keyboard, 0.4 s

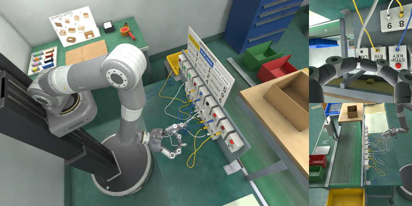R 33 799 263, 90 42 -6, 11 -10 99, 4, tips 0 -18 159, 30 93 176, 0 9 161, -30 93 177. Base. Camera 1781, -11 83 54, 99 13 0

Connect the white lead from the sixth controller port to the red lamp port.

> d6 f1 s16 x4 thumb 0 -2 1 middle 0 2 2 ring 0 1 0
